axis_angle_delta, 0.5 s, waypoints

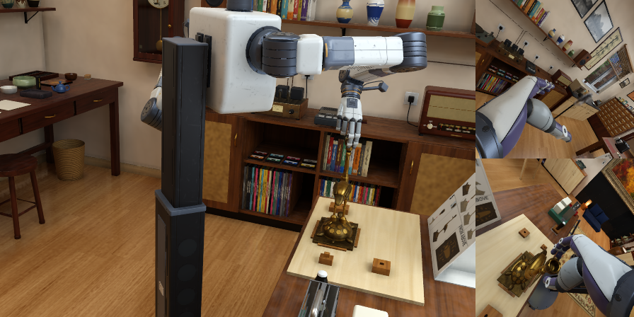R 421 -113 333, -2 1 -100, -54 -84 0, 50, tips 15 14 124, 24 79 125, 6 79 125, -10 40 66, -22 39 60. L 265 492 533, 79 -59 -14, -60 -80 -4, 96, tips 15 12 123, 21 -106 124, 4 -106 125, -13 -107 122, -28 -104 102. Base. Camera -566 -1277 782, 42 84 -34, 90 -43 6

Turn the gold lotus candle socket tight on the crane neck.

right position: 0.0 0.1 -0.1; rotation: -0.32 -0.40 -0.86 2.7; gripper: 2.5; thumb: 0.0 1.2 0.0; index: 0.0 -1.2 0.0; middle: 0.0 -1.2 0.0; ring: 0.0 0.0 0.0; little: 0.0 0.0 0.0
left position: 0.0 0.0 0.0
